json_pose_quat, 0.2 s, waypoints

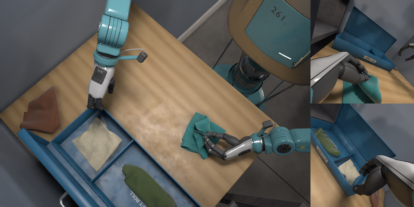R 605 -258 1022, 8 2 -100, 96 25 8, 41, tips 15 19 125, 21 74 125, 4 75 126. L 447 48 913, 14 -94 -31, -98 -17 7, 0, tips 16 -40 125, 22 -55 126, 4 -53 126. Base. Camera 682 18 1773, -22 -20 -96, -69 72 1
{"right": {"position": [0.605, -0.258, 1.022], "rotation": [0.024, 0.611, 0.791, 0.032], "gripper": 0.041, "thumb": [0.015, 0.019, 0.125], "index": [0.021, 0.074, 0.125], "middle": [0.004, 0.075, 0.126]}, "left": {"position": [0.447, 0.048, 0.913], "rotation": [0.399, 0.631, -0.505, 0.433], "gripper": 0.000, "thumb": [0.016, -0.040, 0.125], "index": [0.022, -0.055, 0.126], "middle": [0.004, -0.053, 0.126]}, "base": [0.000, 0.000, 0.000]}

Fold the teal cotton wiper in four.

{"right": {"thumb": [0.015, 0.018, 0.125], "middle": [0.004, 0.074, 0.125]}, "left": {"position": [0.448, 0.049, 0.913], "gripper": 0.002, "thumb": [0.015, -0.034, 0.124], "index": [0.021, -0.060, 0.125], "middle": [0.004, -0.060, 0.125]}}
